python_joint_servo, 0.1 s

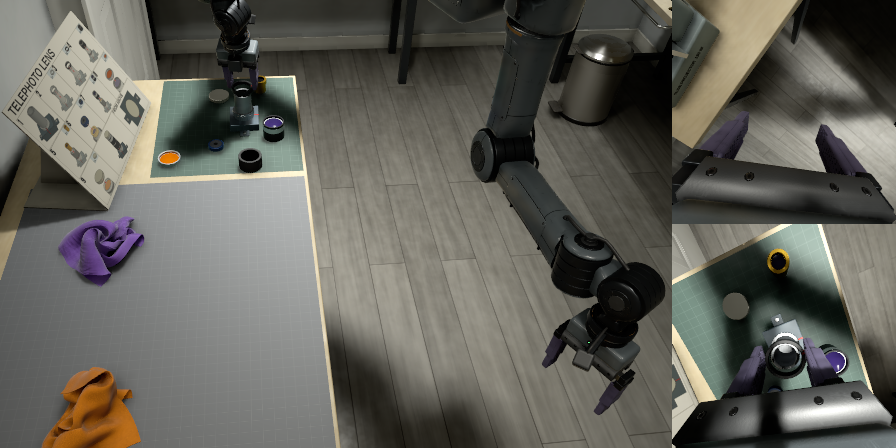R joints 55 69 -96 107 -67 -26 70, 287 -427 116, -12 -17 -98, -82 57 0, 53. L joints 2 -2 73 102 27 -97 87, 152 621 127, 12 4 -99, 12 -99 -3, 94. Torso joints 600. Base. Camera 773 876 1008, -36 -60 -71, -87 49 4
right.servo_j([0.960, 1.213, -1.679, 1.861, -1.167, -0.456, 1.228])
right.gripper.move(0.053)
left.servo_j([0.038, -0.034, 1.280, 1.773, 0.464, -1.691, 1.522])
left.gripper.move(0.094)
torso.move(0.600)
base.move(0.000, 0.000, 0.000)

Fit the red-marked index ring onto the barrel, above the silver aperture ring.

right.servo_j([0.952, 1.205, -1.681, 1.850, -1.153, -0.461, 1.226])
right.gripper.move(0.043)
